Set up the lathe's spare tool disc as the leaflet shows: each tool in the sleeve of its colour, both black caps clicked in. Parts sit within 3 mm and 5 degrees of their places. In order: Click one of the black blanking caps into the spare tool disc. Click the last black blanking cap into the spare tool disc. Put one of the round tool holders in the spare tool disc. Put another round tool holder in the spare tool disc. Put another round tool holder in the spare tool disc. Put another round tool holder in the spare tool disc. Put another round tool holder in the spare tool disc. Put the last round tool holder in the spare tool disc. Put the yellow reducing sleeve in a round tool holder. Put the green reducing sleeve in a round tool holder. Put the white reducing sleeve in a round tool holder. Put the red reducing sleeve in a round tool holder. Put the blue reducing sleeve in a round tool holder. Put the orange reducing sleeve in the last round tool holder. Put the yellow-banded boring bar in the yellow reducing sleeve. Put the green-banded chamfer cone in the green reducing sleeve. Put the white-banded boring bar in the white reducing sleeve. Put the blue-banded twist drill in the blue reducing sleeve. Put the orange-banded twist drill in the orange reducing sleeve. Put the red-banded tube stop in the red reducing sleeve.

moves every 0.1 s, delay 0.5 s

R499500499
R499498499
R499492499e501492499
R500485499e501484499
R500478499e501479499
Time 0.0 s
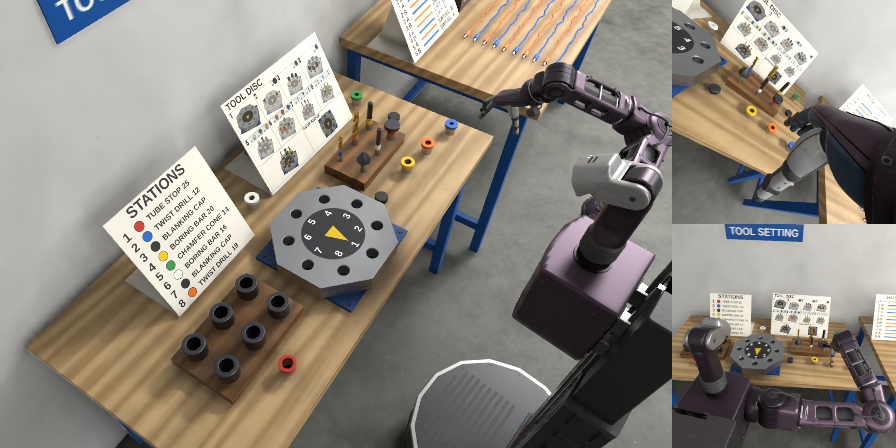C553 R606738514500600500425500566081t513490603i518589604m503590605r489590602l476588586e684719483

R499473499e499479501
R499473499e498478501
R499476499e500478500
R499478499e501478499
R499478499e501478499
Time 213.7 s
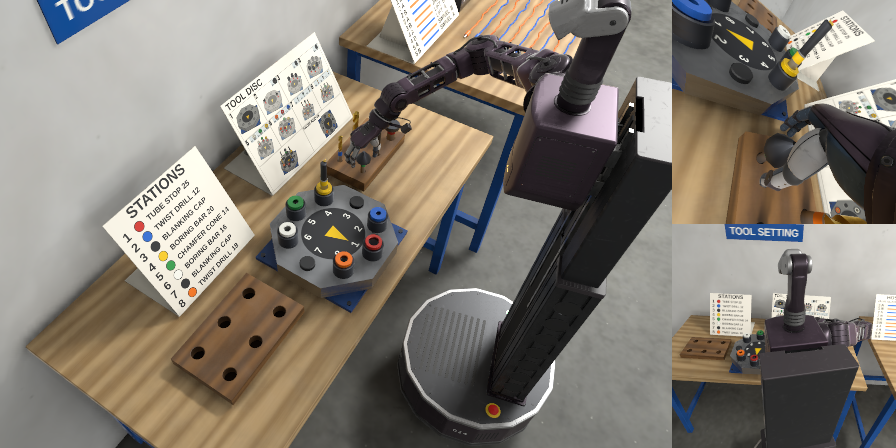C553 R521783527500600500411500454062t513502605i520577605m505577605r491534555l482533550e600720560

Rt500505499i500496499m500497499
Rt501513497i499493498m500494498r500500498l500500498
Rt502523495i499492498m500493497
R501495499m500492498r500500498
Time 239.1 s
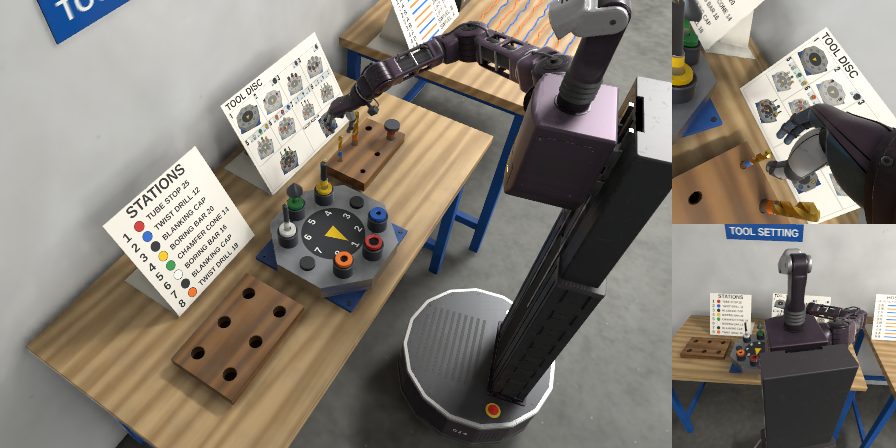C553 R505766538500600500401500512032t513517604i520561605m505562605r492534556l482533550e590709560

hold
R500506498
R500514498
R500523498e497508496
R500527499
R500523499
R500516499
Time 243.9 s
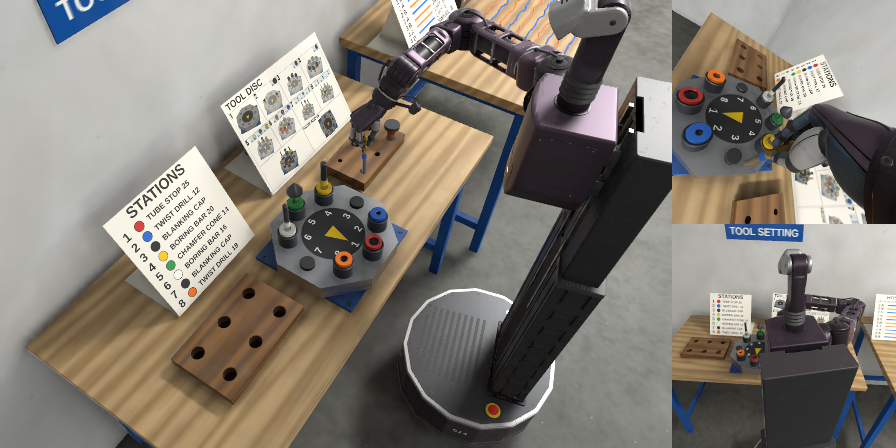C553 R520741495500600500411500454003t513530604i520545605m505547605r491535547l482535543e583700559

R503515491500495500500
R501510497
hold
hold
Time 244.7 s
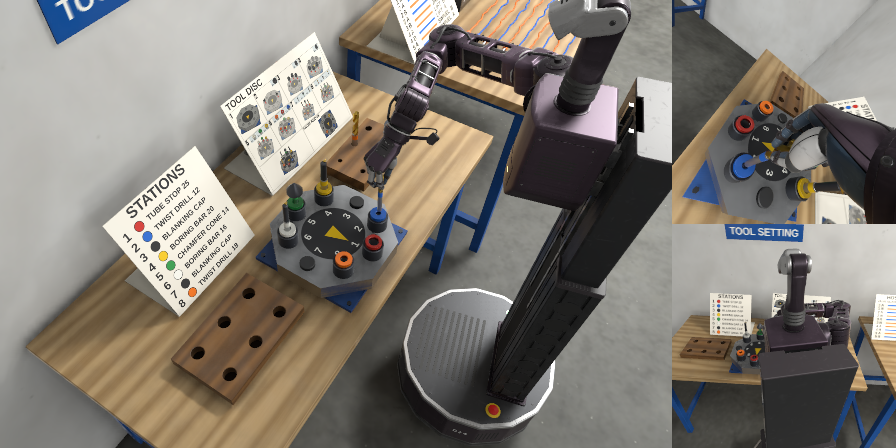C553 R529748471500600500429500430003t513530604i520545605m505547605r491535547l482535543e572705549

R502505498502500502500
R501505498
R500505499
R501506499t502510496r500501499
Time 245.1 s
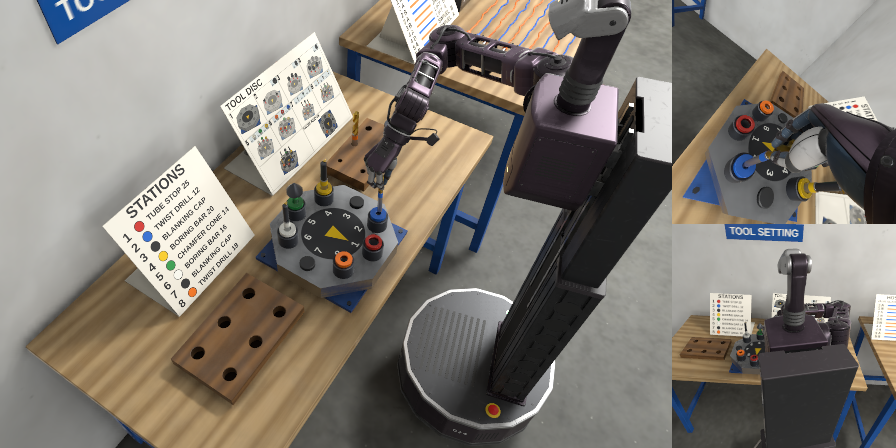C553 R529749471500600500429500430003t513530604i520545605m505547605r491535547l482535543e572706549

R501506499
R501506499
R500505499
R500505498
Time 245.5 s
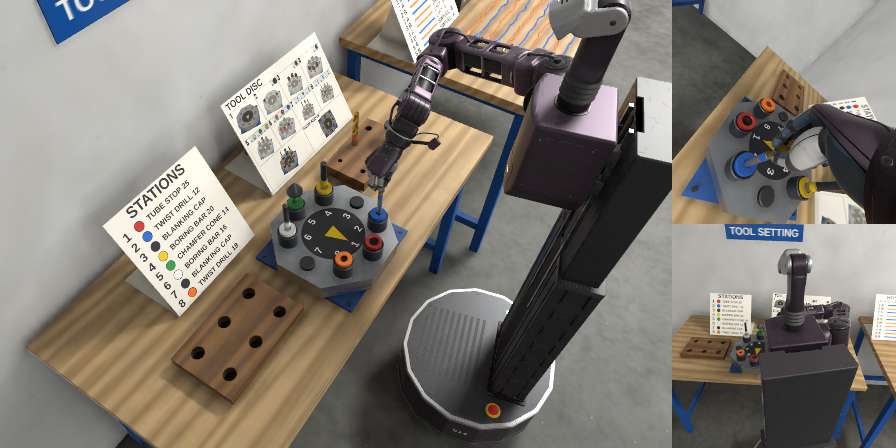C553 R529751471498600502429500430003t513530604i520545605m505547605r491535547l482535543e572707549

R501506498
R501506499
R501505499
R500505499
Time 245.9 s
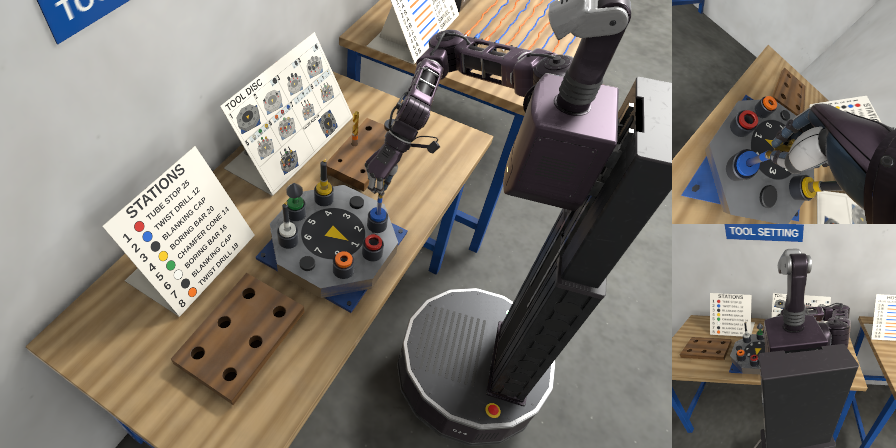C553 R529754471498600502429500430003t514530604i520545605m505547605r491536547l482535542e573709549

R500506499
R500506499
R501505499
R501505498
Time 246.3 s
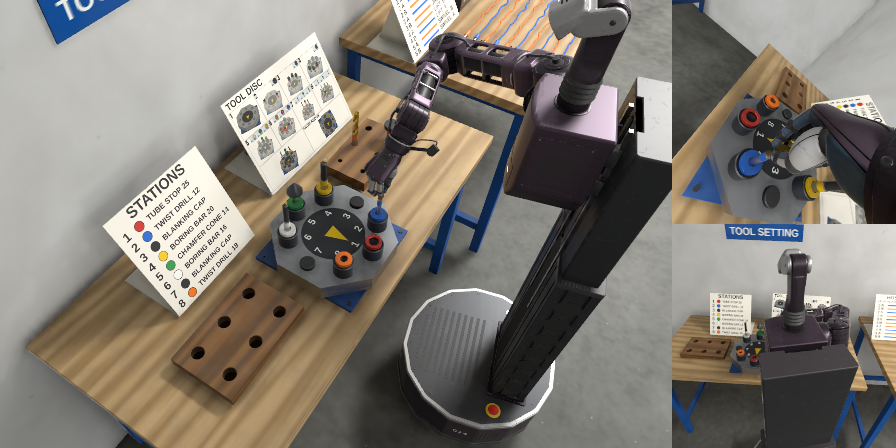C553 R529756471498600502429500430003t514530604i520545605m505547605r491536547l482535542e573710549

R501505499t500509497
R500506499
R500506499
R501506498
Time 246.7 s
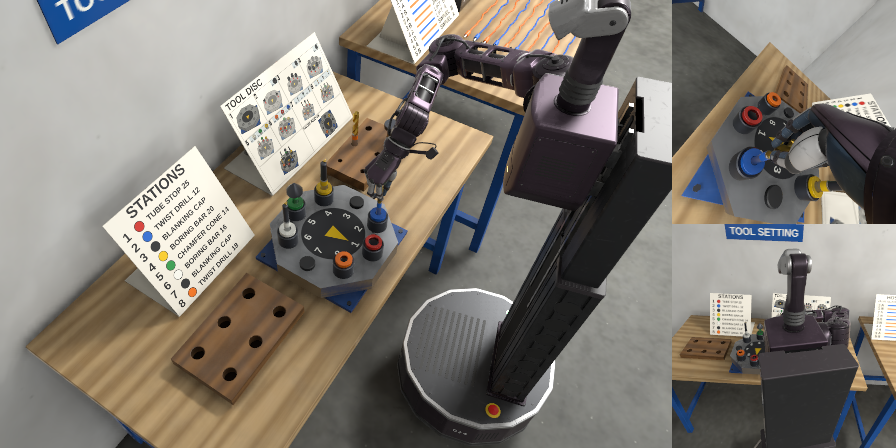C553 R529759471498600502429500430003t514530604i520545605m505547605r491536547l482535542e573712548

R501505499
R501506499
R501507499501500500500
R500498499
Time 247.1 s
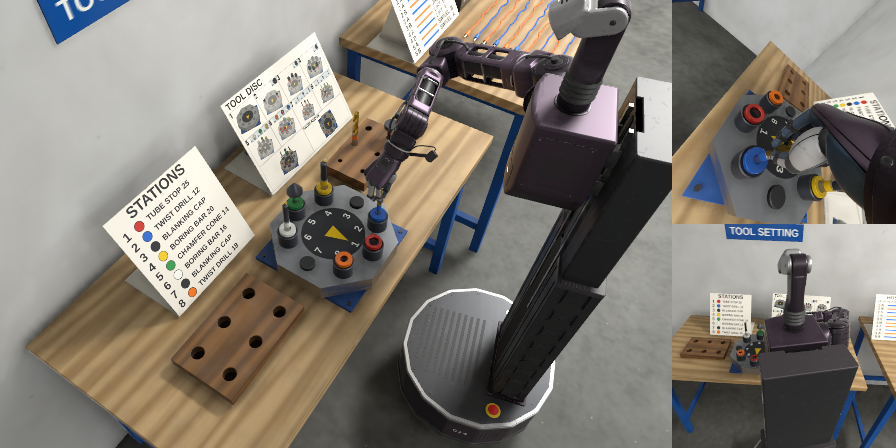C553 R529761471498600502429500430003t514530604i520545605m505547605r491536547l482535542e574713548

hold
hold
hold
hold
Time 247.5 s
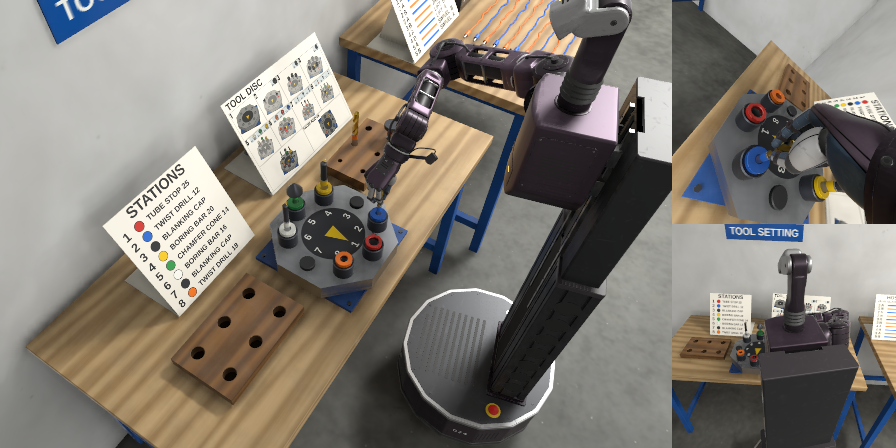C553 R529763471497600502429500430003t514530604i520544605m505547605r491536547l482535542e574715548

hold
Rt500505499i499498500m500497499
R501497499t500501500i500499500m500499500
R501492499t500498500i500502500m500502500
R500487499t500496500i500505500m500504500
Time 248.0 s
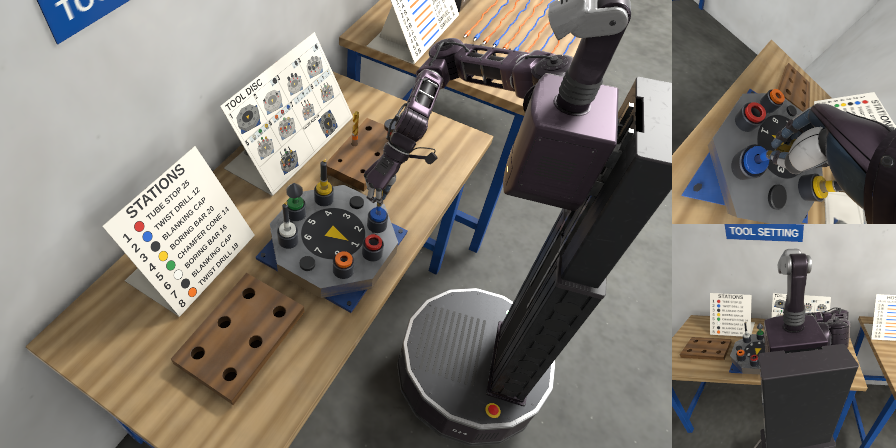C553 R529762471498600503429500430003t514530604i520544605m505547605r491536547l482535542e574714548

R500476499t500489500i500514500m500512500r500500501l500500501
R500467500499500499500t500484500i500515500m500517500r500498505l500499502
R500466504499503499500t499489500i500514500m500513500r500499504l501498505
R498472511499507499500r500498504l500499503
R496481525499511499500r500499504
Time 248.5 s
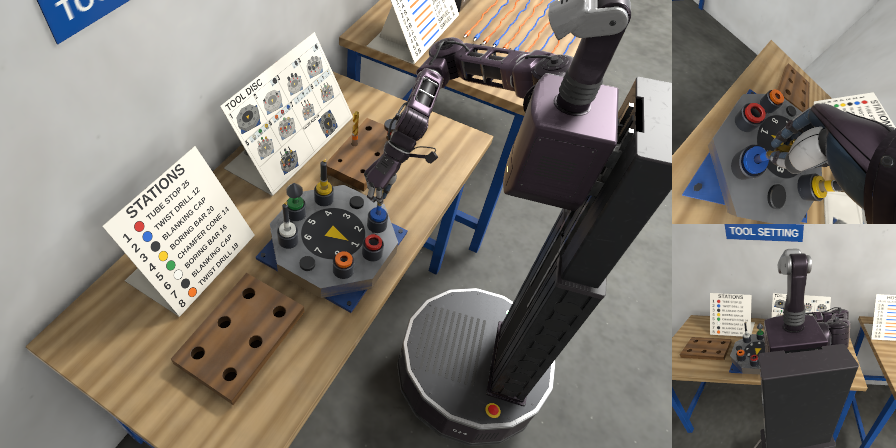C553 R529761471498600503429500430005t514528604i520545606m505548606r491536547l482535542e574714548

R494487538499513499500r500499504l500500501
R492494547499516499500r500501503l500500502
R491498552500517500500r500500501e532491522
R491500553500518500500r500500501
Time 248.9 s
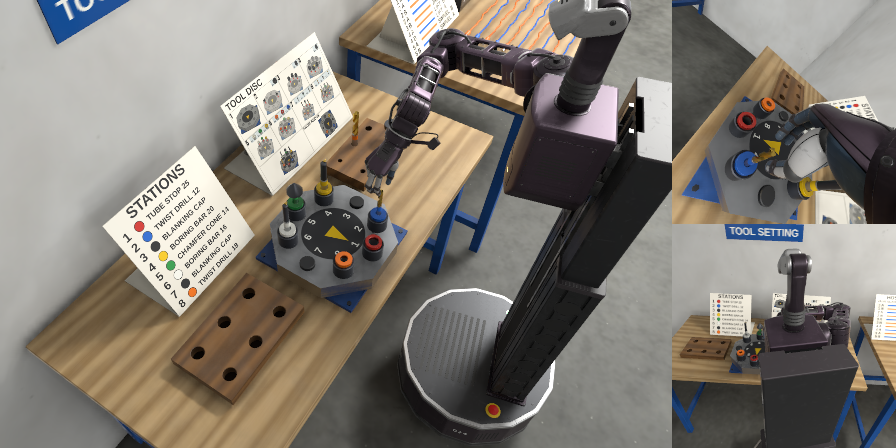C553 R529750472498600502428500431034t513515604i520561606m505563605r491534550l482534545e573707550

R491499553500518500500l501500501
R492500553500518500500l501499502
R492500553501517500500
R491500553501517500500
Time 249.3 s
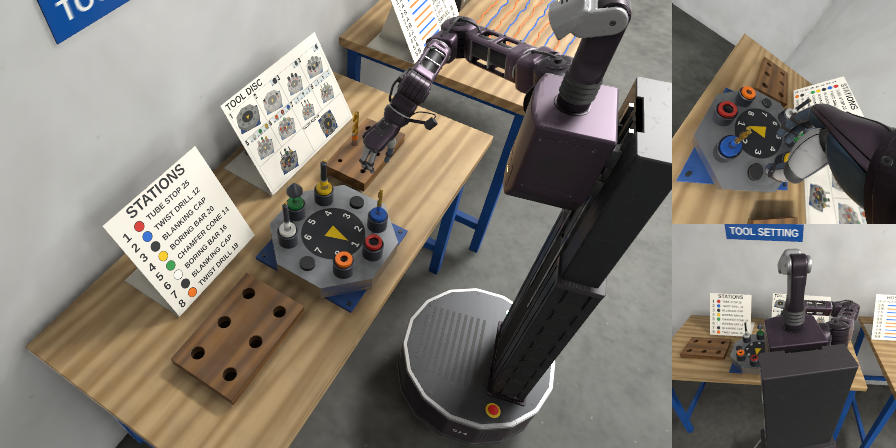C553 R527744486500600500417500445038t513514604i520564606m505565605r492534555l482533547e581703557

R491500553501518500500
R491500554500518500500
R491502554500518500500
R492507552501517500500e510497503
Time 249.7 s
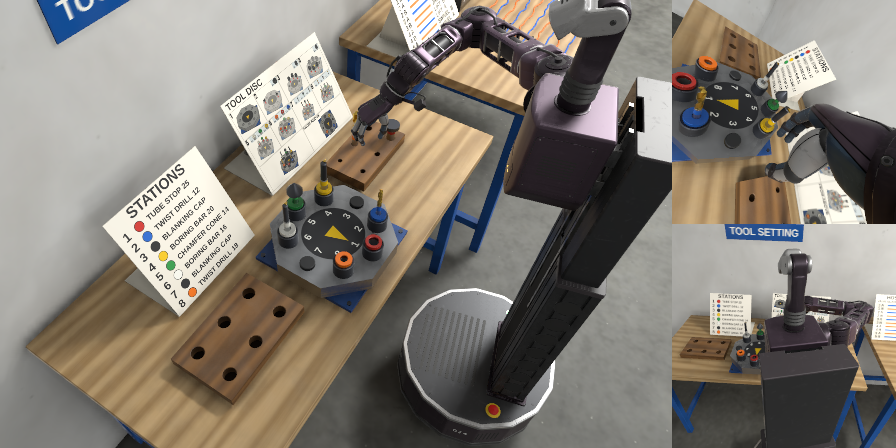C553 R523744509500600499405500468038t513514604i520564606m505565605r492534556l482533549e594701564

R492513548501517500500
R494520539501516500500
R496526527501513500500
R498526514501510501500
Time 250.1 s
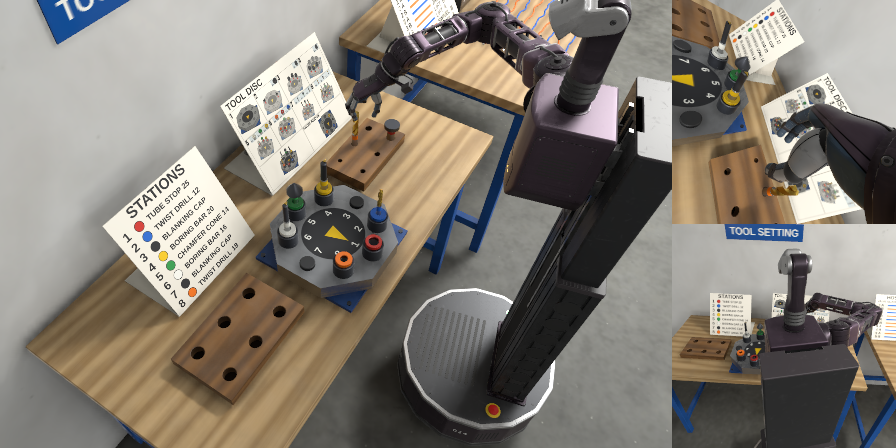C553 R520744531500600499400500492038t513514604i520564606m505565605r492533556l482533550e602699566

R499521505501507501500
R500512500
R500506498
R500501498500500500500
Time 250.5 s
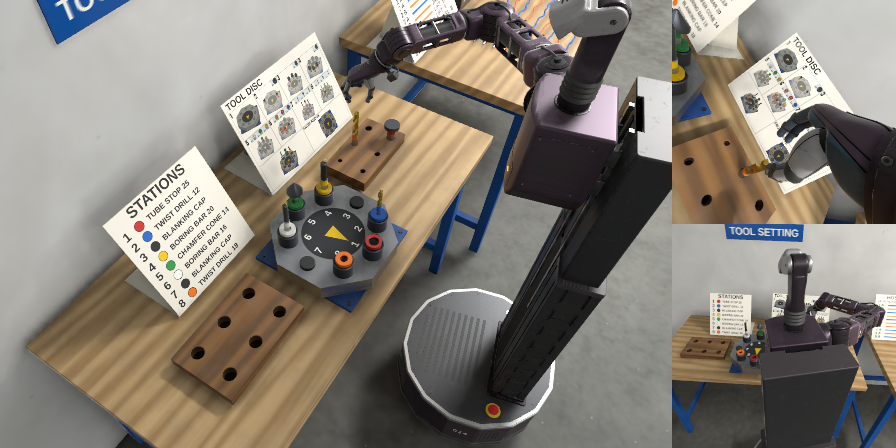C553 R517749552500600499401500516038t513514604i520564606m505565605r492533556l482533550e604700567

hold
hold
R501506498
R501514498
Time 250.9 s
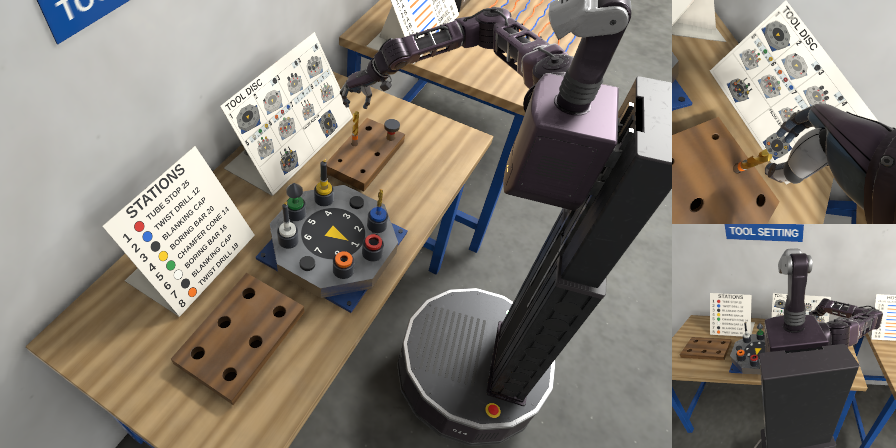C553 R516758556500600500404500527038t513514604i520564606m505565605r492533556l482533550e603704566

R501523498
R501527498
R501523498
R500516499
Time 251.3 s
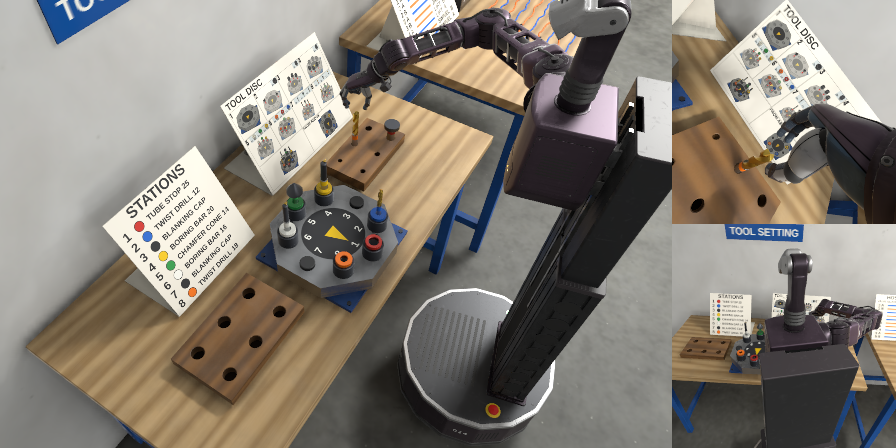C553 R516758556500600500404500527038t513514604i520564606m505565605r492533556l482533550e603704566

R500508499
hold
hold
hold
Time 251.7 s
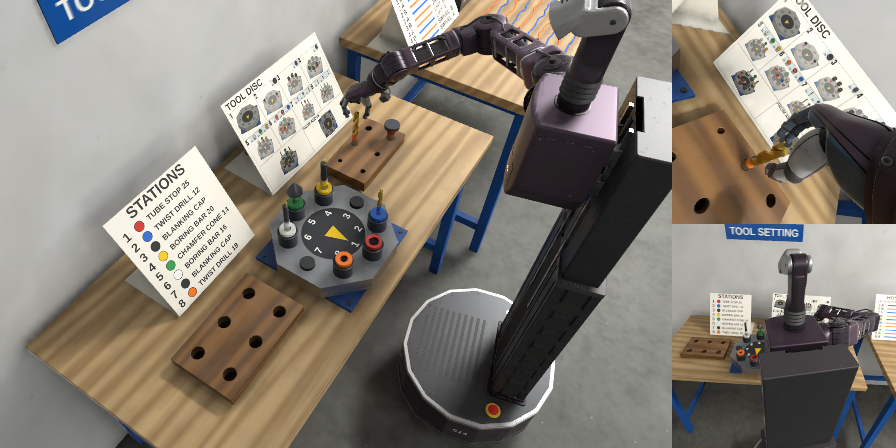C553 R516768555500600500404500527038t513514604i520564606m505565605r492533556l482533550e603707565

Rt500505500i500494500m501495500
hold
Rt500505500i500494500m500495500
Rt500504500i500494500m500495500
Rt500504500i500494500m500495500
Rt500504500i500494500m500495500
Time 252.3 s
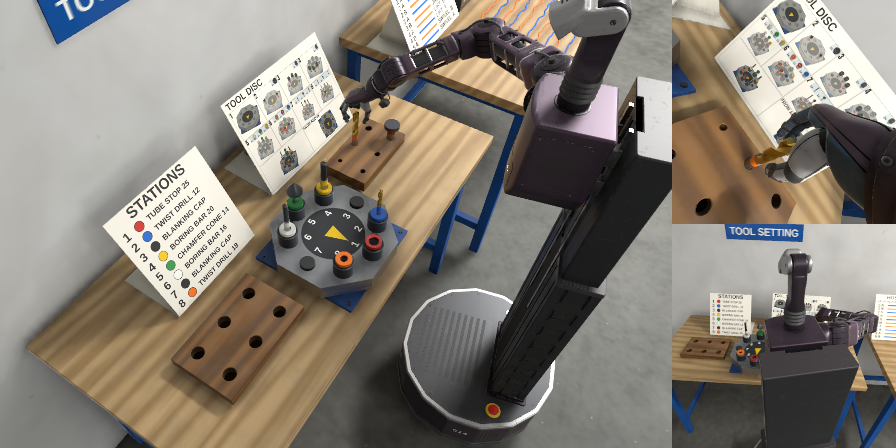C553 R516771555500600500404500527038t513514604i520564606m505565605r492533556l482533550e602709564

Rt500504500i500493500m500494500
Rt500504500i500494500m500494500
Rt500504500i499493500m500494500
Rt500504500m500494500
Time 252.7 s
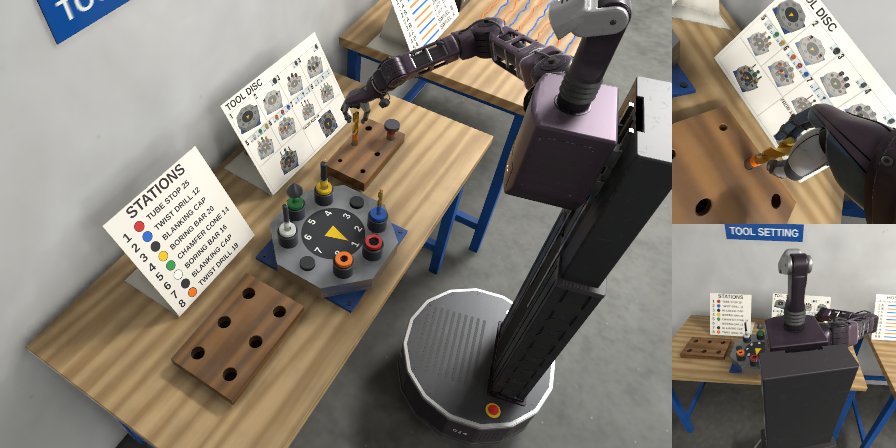C553 R516771555500600500404500527026t513519604i520557606m505559605r492533556l482533550e602709564

Rt500499500i499498499m500496500
Rt500507498i499495498m500498498r500500499
Rt501513496i499494497m499497497r500500498l500500498
Rr500500497l501500498
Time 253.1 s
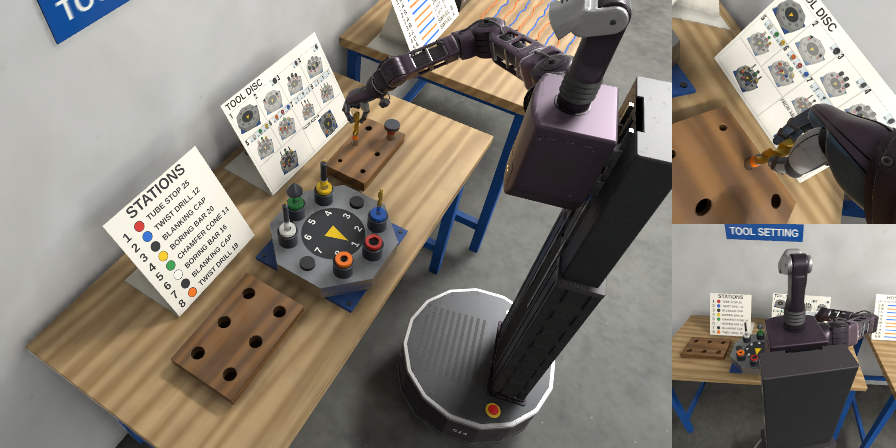C553 R516771555500600500404500527015t513523605i521550606m505552606r492533556l482533550e602709564

R500495499t501511497
R500486499m500496498r500500498l501500498
R500477499t502511497i498494498m500495498r500500498
R501471498t502512497i498493498m500494498r500500498l500500498e502486504
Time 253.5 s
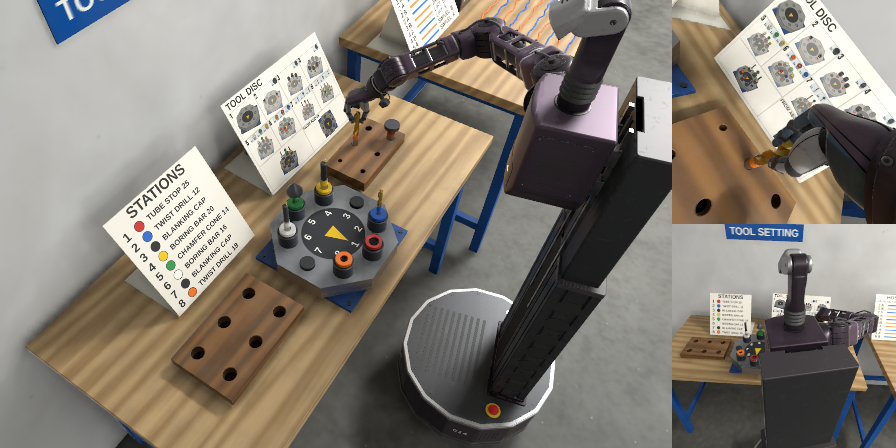C553 R516771555500600500404500527012t512523605i520547606m506548606r492533556l482533550e602709564

R501465498t502513496r500500498l500500498e503482505
R501460498i498492497m500493497r500500498
R500455495500496500500r500500498l500501498
R499452487500490500500r500501498
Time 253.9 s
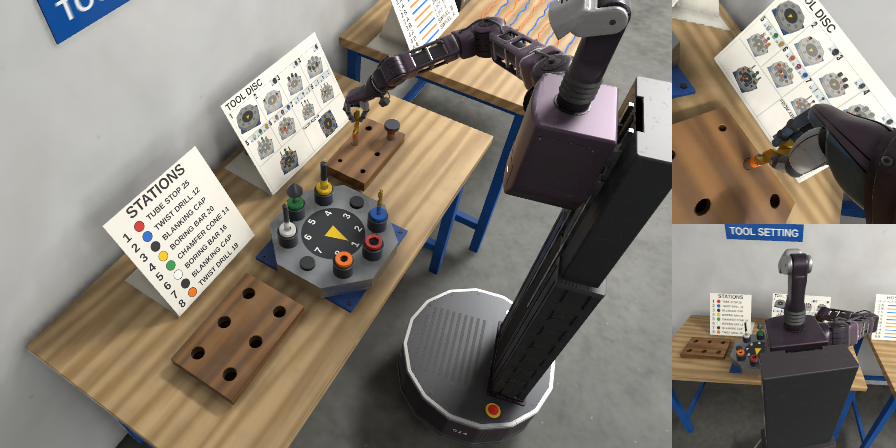C553 R516769555500600500404500527010t512525604i520547605m505549605r492533553l483533548e602709565

R498454475500485500500
R498462462500484499500
R497473451500483499500
R496482444500483500500t501513496m500494497r500501499l500501499
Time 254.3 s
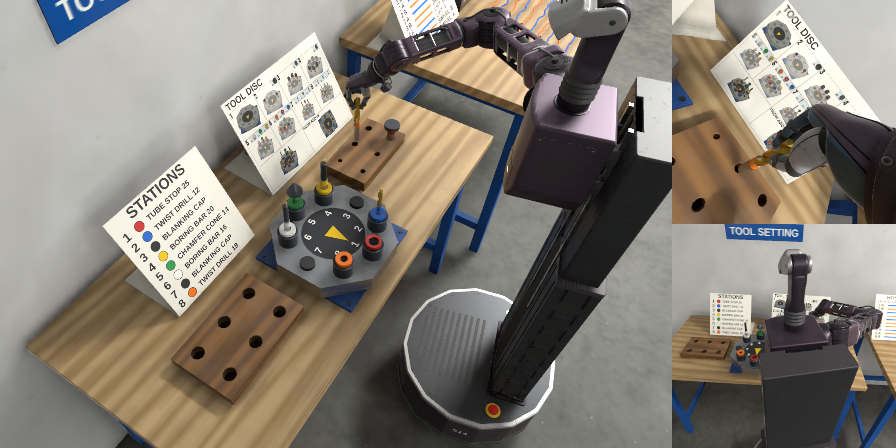C553 R516756555500600500404500527010t513525604i520547606m505549605r492533550l482533545e604702566

R496489441500483500500e478497493
R496494440500483500500e475498491
R496497441500483500500e472500488
R496499441500483500500r499501499e471502486
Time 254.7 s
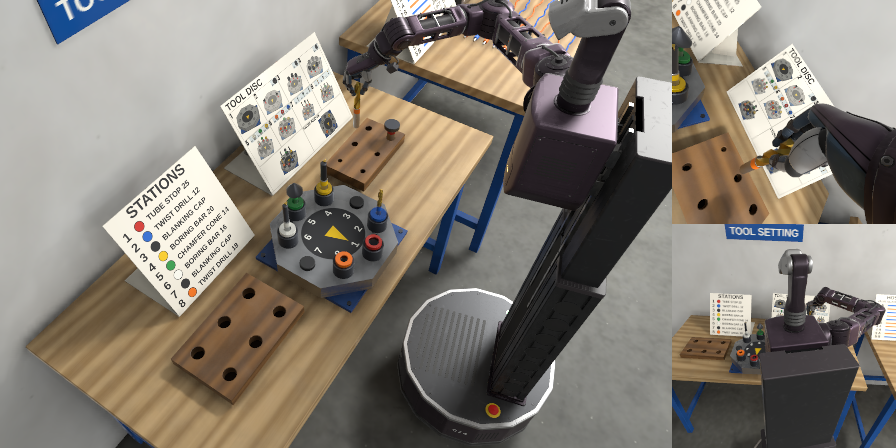C553 R515739547500600500400500509010t512525604i520547606m505549605r492534549l482534544e602697567

R496499440500482500500e469503483
R496499440500482500500e467501480
R497499440499483500500
R497498440499483500500
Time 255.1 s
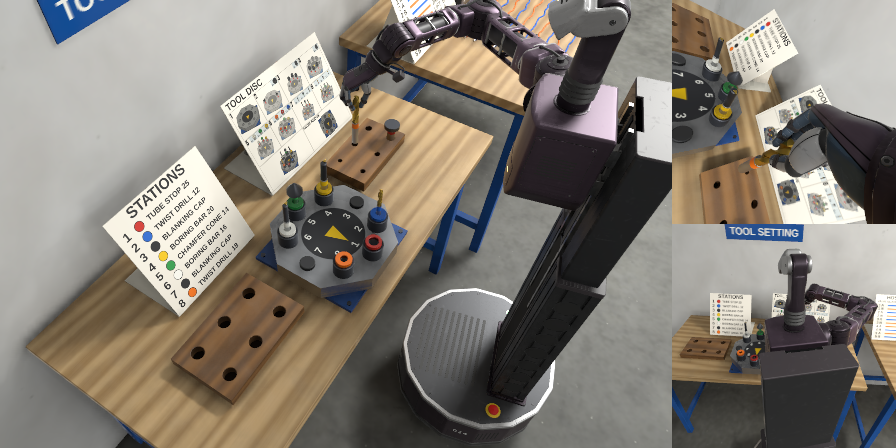C553 R513734523500600500401500485010t512525604i520547606m505549605r492535548l482535543e592695564

R497498441500483500500
R496499441500483500500
R496499440500483500500
R497499440500483500500
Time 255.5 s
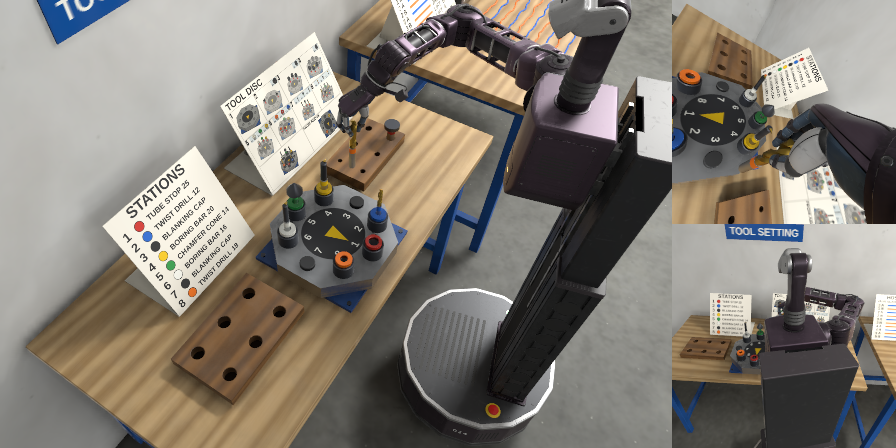C553 R511734500500600501408500461010t512525604i520547606m505549605r491536547l482535543e579696557

R497499441500483501500e473499460
R497499441499483501500e475498457
R497502444499484501500e479501458
R497508450500485500500e483505459
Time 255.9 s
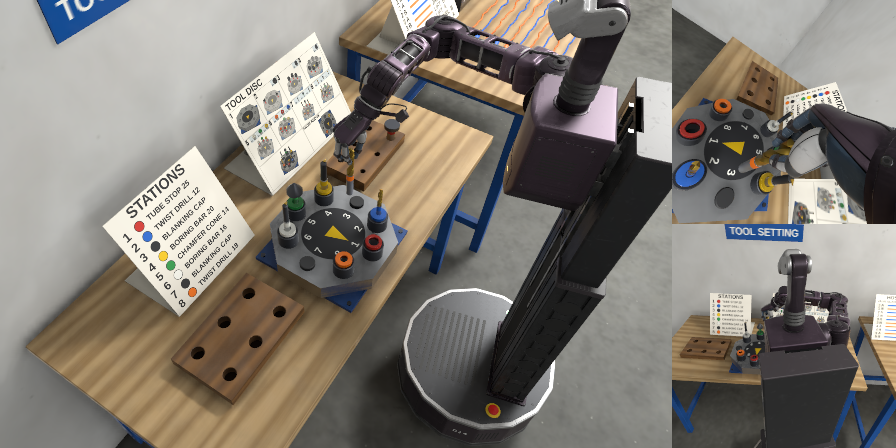C553 R509734475500600500420501440010t512525604i520547606m505549605r491536547l482535543e565697544

R498513464500488500500
R499516480500492500500
R501515492499496501500
R501509498
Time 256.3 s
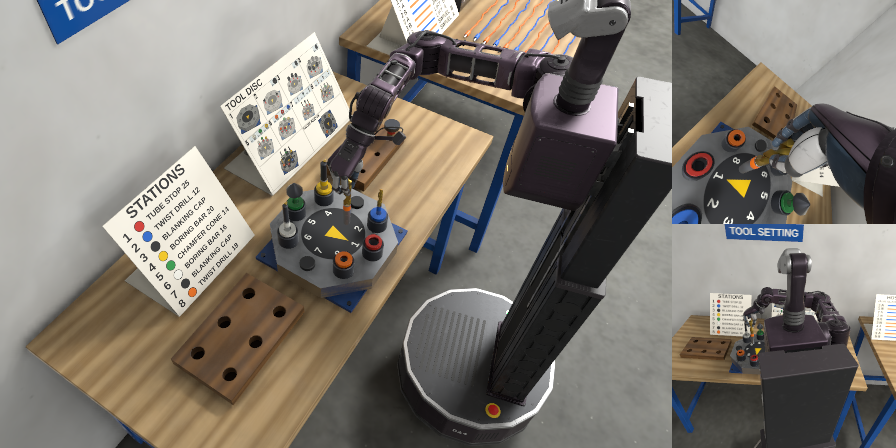C553 R507734451500600500437500422010t512525604i520547606m505549605r491536547l482535543e553697528

hold
R501499499500500500500
hold
hold
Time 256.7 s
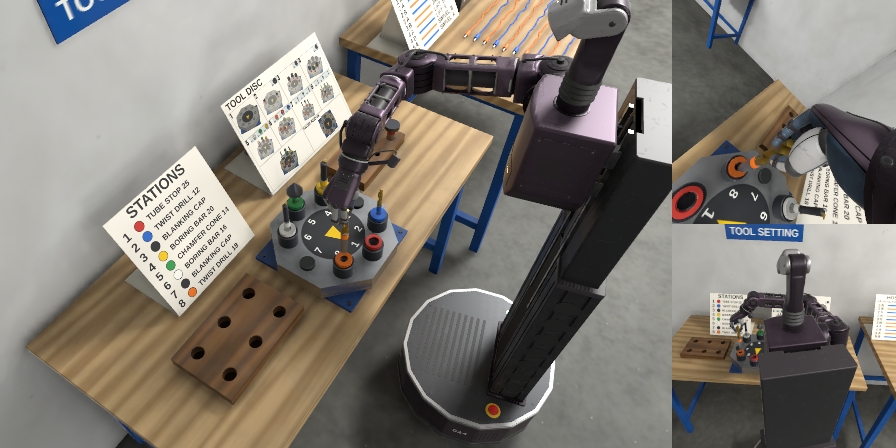C553 R506739436501600501452501412010t512525604i520547606m505549605r491536547l482535543e548700515

hold
hold
hold
R502499500
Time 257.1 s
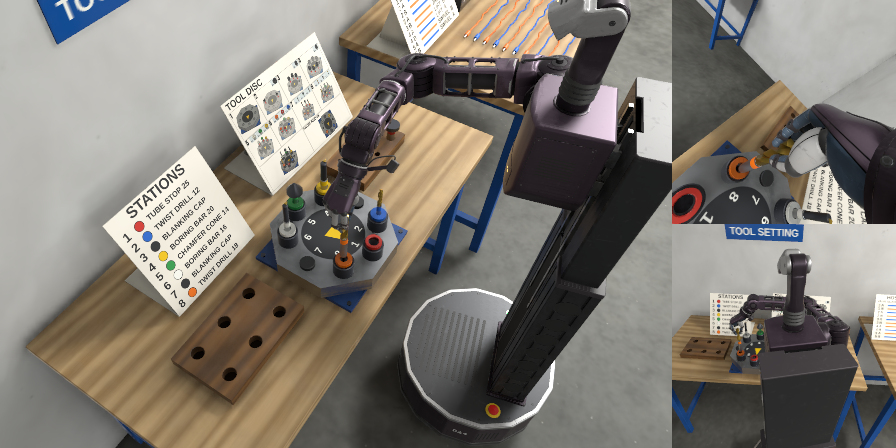C553 R506742436500600500453500412010t512525604i520547606m505549605r491536547l482535543e548702514

hold
hold
hold
hold
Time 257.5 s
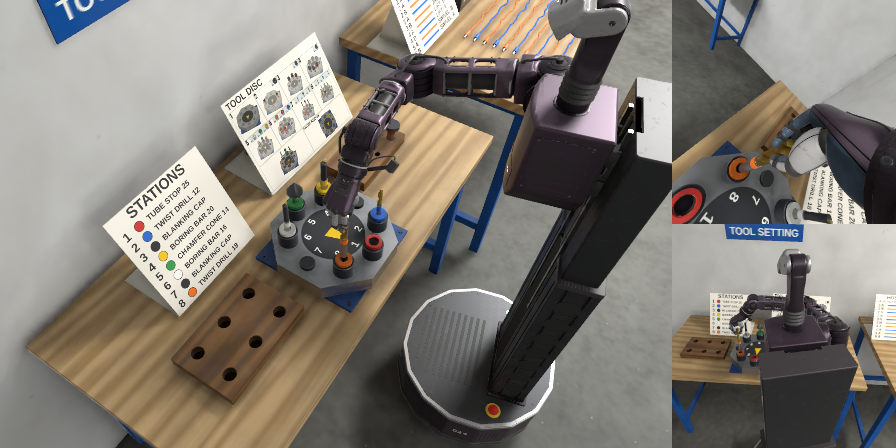C553 R506742435500600500453500412010t512525604i520547606m505549605r491536547l482535543e548702514

R502501499
R502503498
R502505498
R502505498
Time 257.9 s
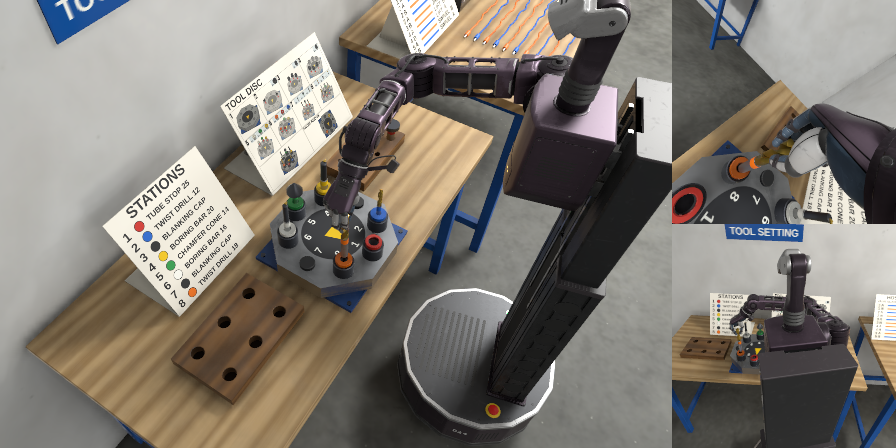C553 R506742436500600500453500412010t512525604i520547606m505549605r491536547l482535543e549702515

R502505499
R501505499
R501505500
R501505499
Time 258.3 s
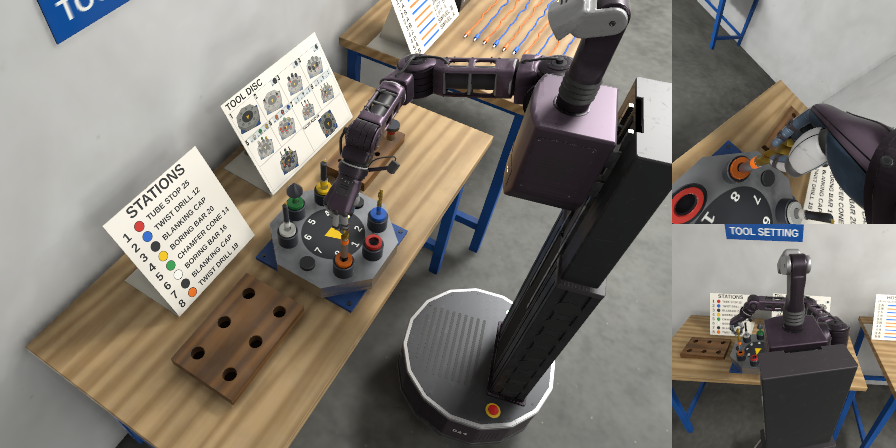C553 R506742436500600500453500412010t512525604i520547606m505549605r491536547l482535543e549703515

R501505499
R501505499
R501505500
R501504500
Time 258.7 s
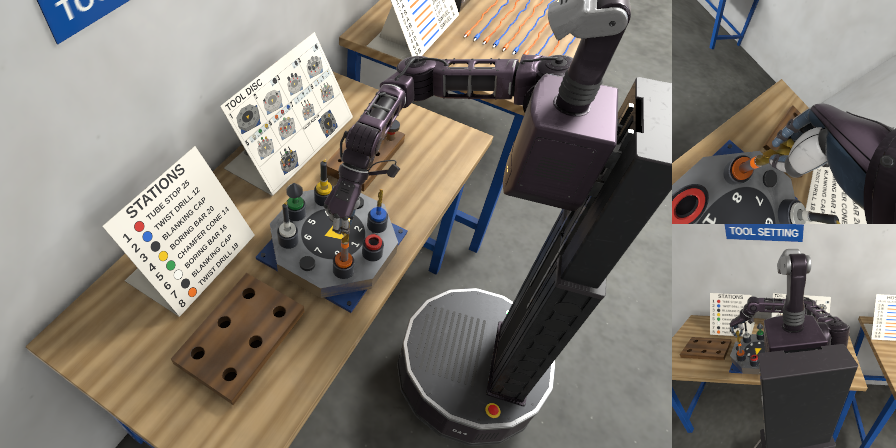C553 R506745435500600500453500412010t512525604i520547606m505549605r491536547l482535543e549704514

R501504499
R501505499
R501505499
R501505499
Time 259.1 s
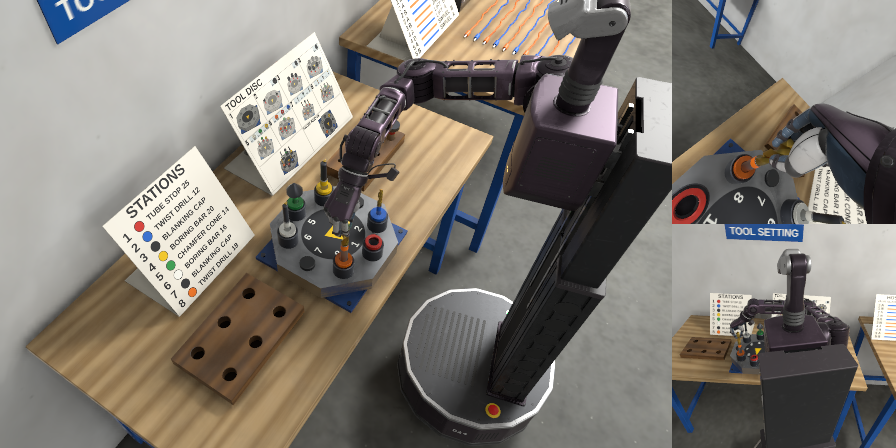C553 R506748435500600500453500412010t512525604i520547606m505549605r491536547l482535543e549706514

R501505499
R501505499
R501505500
R501505500
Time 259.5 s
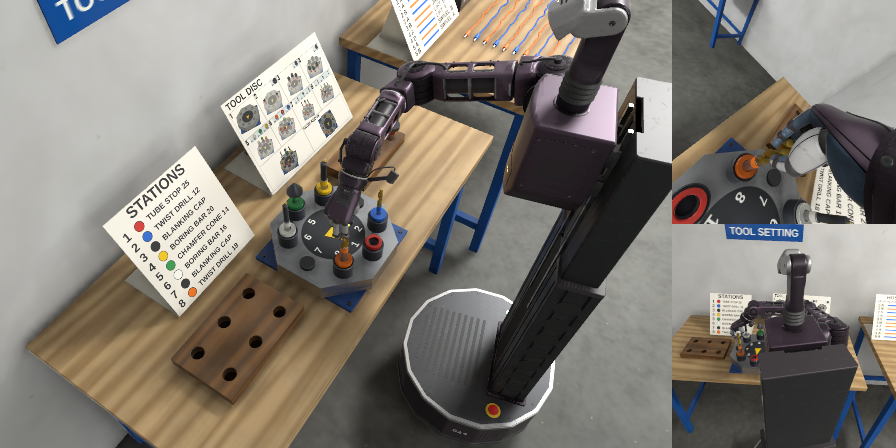C553 R506750435500600500453500412010t512525604i520547606m505549605r491536547l482535543e549707514

R501505500
R501504499
R502504499
R502505499t500513496i499493498
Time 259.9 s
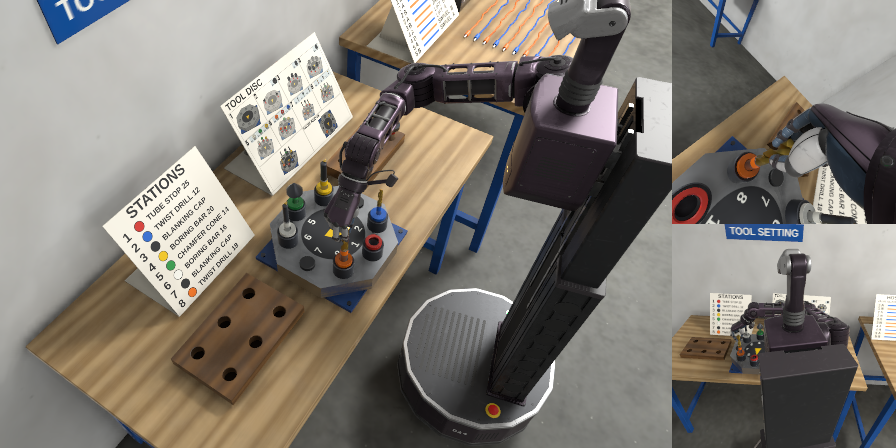C553 R506753435500600500453500412010t512525604i520547606m505549605r491536547l482535543e550709514

R501507500
R501499500
R501498500
R500499499500500500500
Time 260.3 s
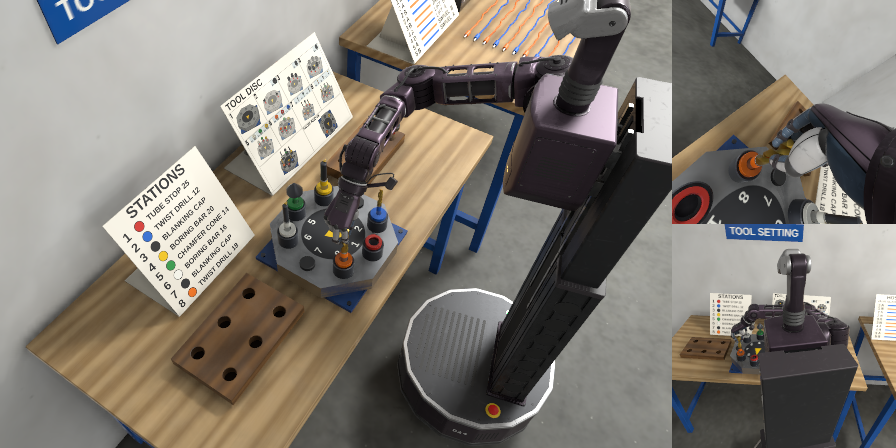C553 R506755435500600500453500412010t512525604i520547606m505549605r491536547l482535543e550710514

hold
hold
hold
Rt501507499i499497499m500496499
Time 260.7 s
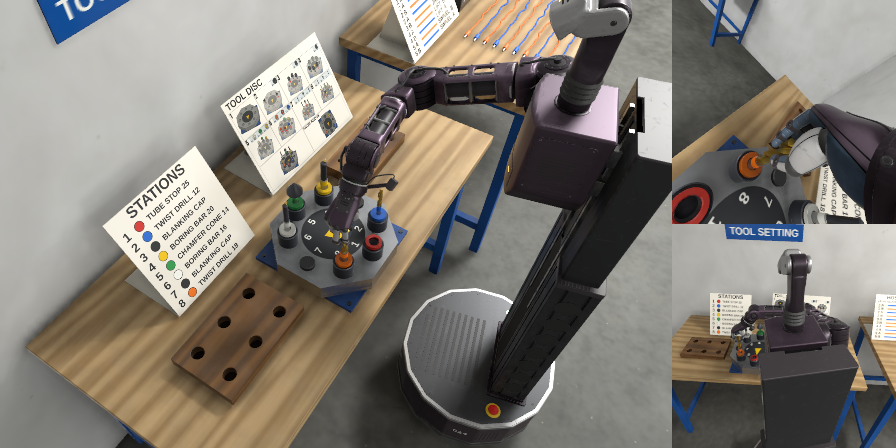C553 R507755435500600500453500412009t512526604i521546606m505549605r491536547l482535543e550710514

R501497499t499500500i500499500m500499500
R501492499t500498500i500502500m500502500
R501486499t500496500i500504500m500504500
R501475500t501490499i501517500m500511499r500500501l500500501
R501467501t501479500i500524499m500523499r501497503l501498502
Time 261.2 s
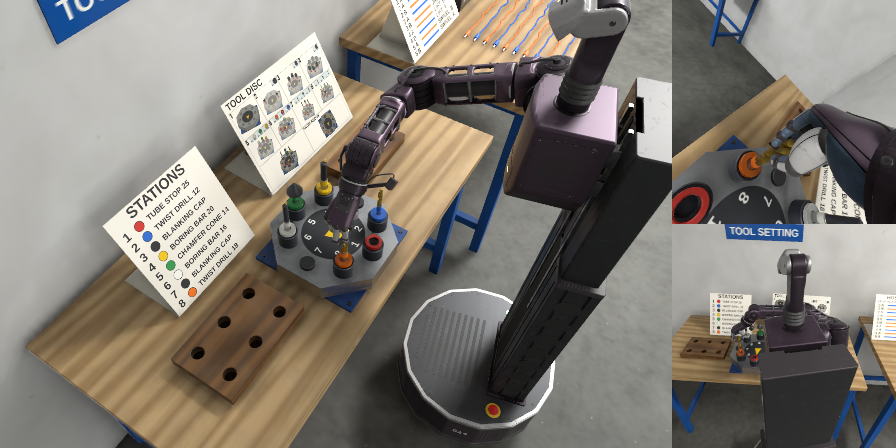C553 R506755435500600500453500412010t512526604i521546606m505550605r491536547l482535543e550710514

R503466505t501478500i500523500m500522500r500499505l500499504
R505472513501501500500t501485500i499518499m500517500r500499503l500499503
R508481526500502500500r500500502
R512488538500503500500r500501503l500500501
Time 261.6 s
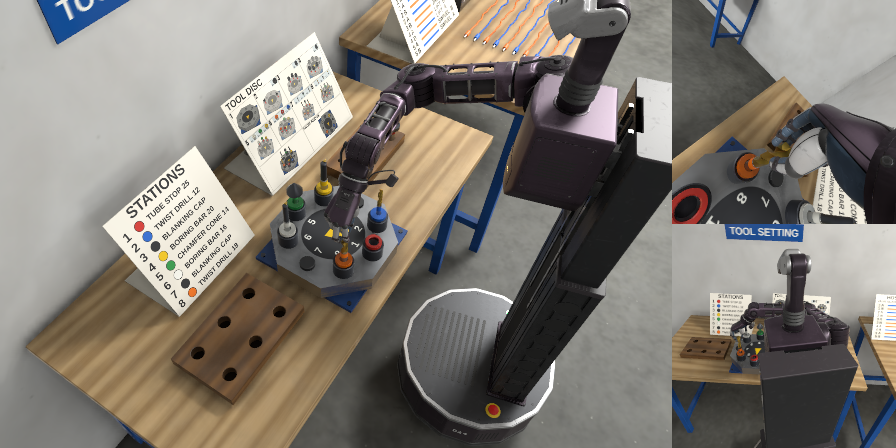C553 R506751435500600500453499412016t511522604i521549606m505553605r491536547l482535543e550709514

R515494547500503500500i499501500r500501503l500500501e520494544
R516498552501503499500e525496546
R516500553501503499500l501500501
R516500553500503499500r500499501l501500501
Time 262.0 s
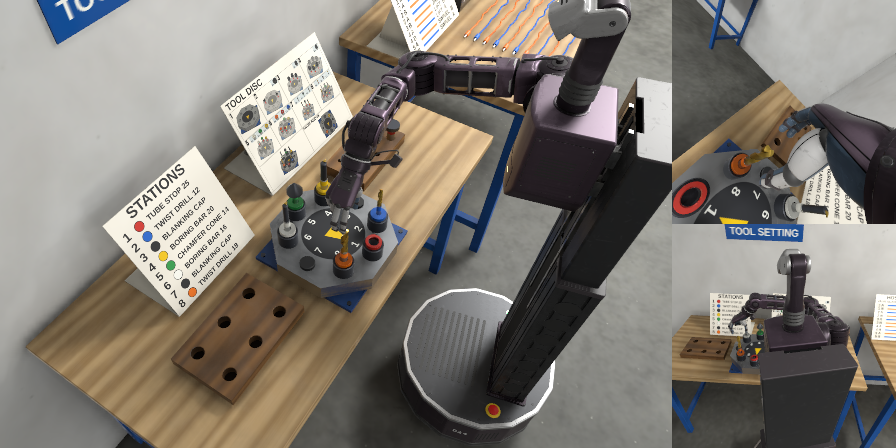C553 R508739439500600500452500412064t513500604i521576606m505577605r491534551l482533547e549702517

R516500552500503499500l500500501
R516500553500504499500l500500501
R516501553501503499500l500500501
R516500552501503500500
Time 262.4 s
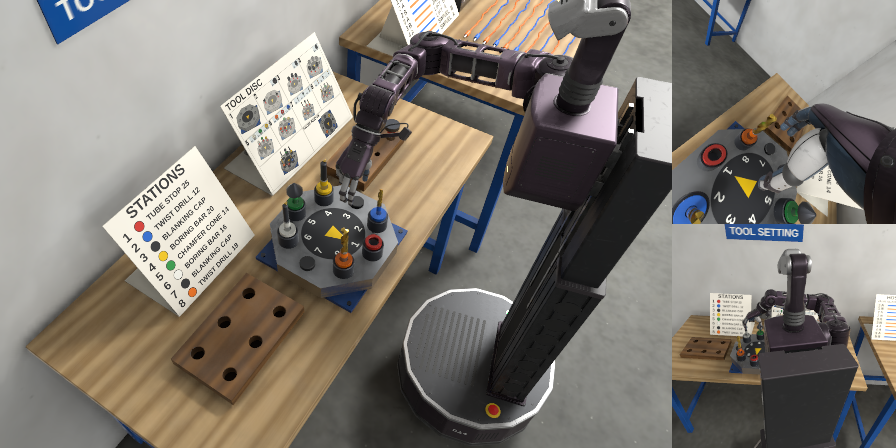C553 R513736459499600500448500415067t513499604i520579606m505579605r492535554l481533548e557700534

R516500552501503500500e542493528
R516500553500504500500l500500501
R516499552500503499500
R516499552500503499500
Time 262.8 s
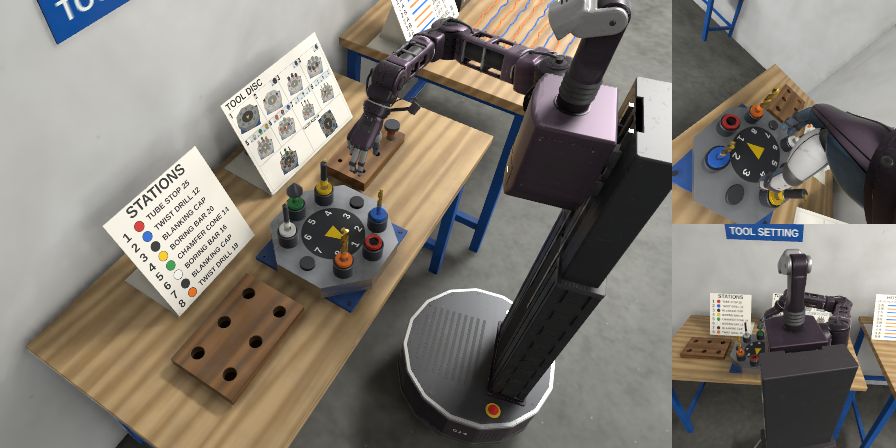C553 R520736481500600499444499417067t513499604i520579606m505579605r492534555l482533549e571701550

R516500553501503499500
R516500553501504500500
R516500551500503500500
R515500553500503500500
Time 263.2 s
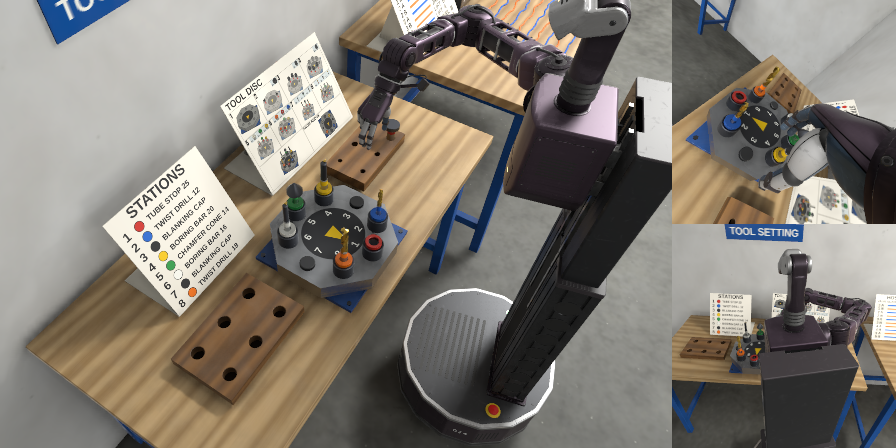C553 R527736503499600500440499420067t513499604i520579606m505579605r492534555l482533550e589699562

R515503553501503499500
R515506552501504499500
R515513549500504500500
R514520547500503500500
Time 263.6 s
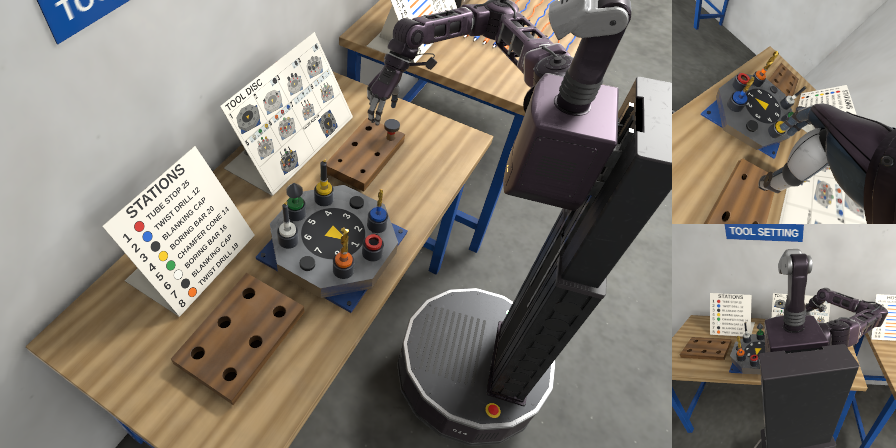C553 R533736525500600500436500423067t513499604i520579606m505579605r492534555l482533550e606698568

R511529538501503500500
R508537528501503500500
R505545515e500508499
R502551506501502500500e493511499
